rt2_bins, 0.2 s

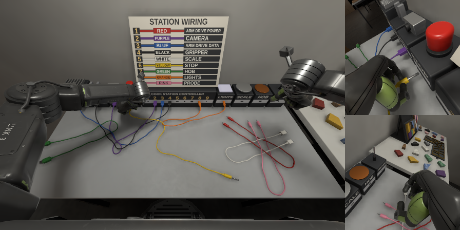R 477 -420 1026, 34 3 -94, 8 -100 0, 11, tips 17 28 106, 18 66 108, 6 43 74, -10 40 66, -21 39 59. L 572 222 864, 25 -3 -97, -6 -100 1, 1, tips 18 -35 106, 18 -57 108, 7 -45 62, -10 -43 56, -22 -42 50. Base. Head 0 51. Camera 99 -2 1411, 62 0 -78, 0 -100 0

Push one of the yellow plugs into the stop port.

0 128 128 128 128 128 128 225 128 128 128 128 128 128 128 128 128 128 128 128 128 128 128 133 128 128 128 129 126 254 128 128 128 128 128 128 128 128 128 128 128 128 128 128 128 128 128 128 128 128
